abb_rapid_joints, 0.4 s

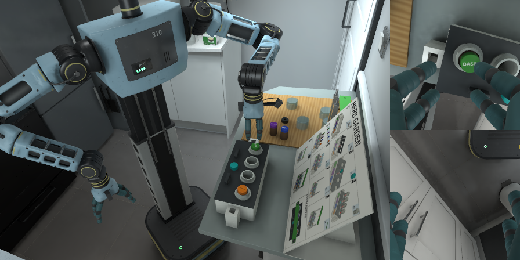R joints -10 84 -50 128 -141 52 149, 212 -320 -6, 0 0 -100, 0 100 0, 112, tips 19 -66 131, 19 66 131, -19 66 131, -19 -66 131. L joints 47 55 -62 122 -115 93 17, 389 194 147, 1 0 -100, 74 -67 1, 39, tips 18 28 131, 19 -28 131, -19 -26 131, -19 27 131. Torso joints 903. Base. Camera 906 -324 761, -68 38 -62, 57 81 -14
T_ROB_R: MoveAbsJ [-10.4,83.8,-49.6,128.4,-141.2,52.4,149.2], vmax, fine, tool0;
T_ROB_R: g_MoveTo 111.7;
T_ROB_R: Set_thumb [18.6,-65.9,131.2];
T_ROB_R: Set_index [18.6,65.7,131.2];
T_ROB_R: Set_middle [-18.6,65.7,131.2];
T_ROB_R: Set_ring [-18.6,-65.7,131.2];
T_ROB_L: MoveAbsJ [46.6,55.0,-62.2,121.5,-115.3,93.5,17.3], vmax, fine, tool0;
T_ROB_L: g_MoveTo 39.4;
T_ROB_L: Set_thumb [18.4,27.9,131.1];
T_ROB_L: Set_index [18.6,-27.7,131.2];
T_ROB_L: Set_middle [-18.6,-26.1,131.0];
T_ROB_L: Set_ring [-18.6,26.6,130.8];
Set_torso [903.5];
Set_base [0.0,0.0,0.0];

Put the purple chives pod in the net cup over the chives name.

T_ROB_R: MoveAbsJ [-10.4,83.7,-49.5,128.3,-141.1,52.5,149.1], vmax, fine, tool0;
T_ROB_L: MoveAbsJ [39.1,79.0,-59.1,128.6,-108.9,80.4,2.0], vmax, fine, tool0;
T_ROB_L: g_MoveTo 40.1;
T_ROB_L: Set_thumb [18.4,28.3,131.3];
T_ROB_L: Set_index [18.6,-28.4,131.2];
T_ROB_L: Set_middle [-18.6,-27.6,131.3];
T_ROB_L: Set_ring [-18.6,27.9,130.8];
